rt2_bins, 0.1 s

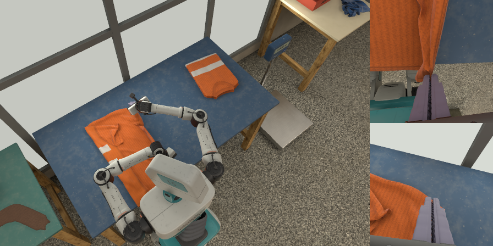R 729 -158 169, 70 4 -71, 8 -100 3, 2. L 236 -127 83, -33 -20 -92, 20 -97 13, 2. Base. Camera -229 217 1684, 37 -32 -87, -62 -79 3

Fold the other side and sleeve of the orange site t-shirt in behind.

0 129 134 128 128 128 129 255 128 130 128 128 127 127 252 128 128 128
